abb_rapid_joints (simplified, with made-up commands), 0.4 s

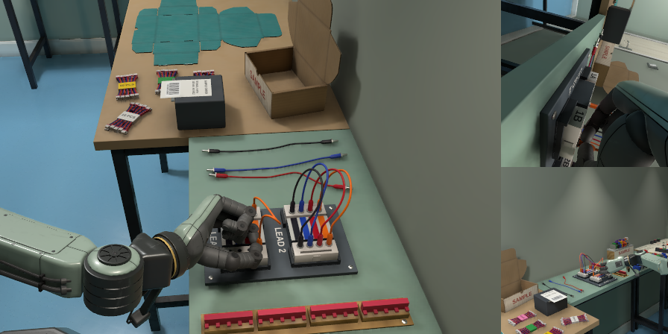R joints 24 -6 92 74 -65 -159, 588 -10 45, 92 2 -39, 0 100 5, 0, tips 21 45 128, 25 65 131, 8 54 76, -13 52 68. Torso joints 676. Base. Camera 516 -525 633, 8 77 -64, 100 -9 1
MoveAbsJ [24.4,-5.6,92.2,73.8,-64.7,-159.4], v10, fine, tool0;
g_MoveTo 0.0;
Set_thumb [20.9,44.7,128.5];
Set_index [24.7,64.9,131.4];
Set_middle [8.1,53.9,75.8];
Set_ring [-13.4,51.7,67.8];
Set_torso [676.0];
Set_base [0.0,0.0,0.0];

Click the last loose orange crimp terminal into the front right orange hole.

MoveAbsJ [24.5,-5.8,92.5,73.4,-64.8,-159.2], v10, fine, tool0;
Set_thumb [21.0,43.6,128.5];
Set_index [24.7,65.7,131.6];
Set_middle [8.1,53.9,76.2];
Set_ring [-13.4,51.8,67.8];
Set_base [-0.2,0.0,0.0];
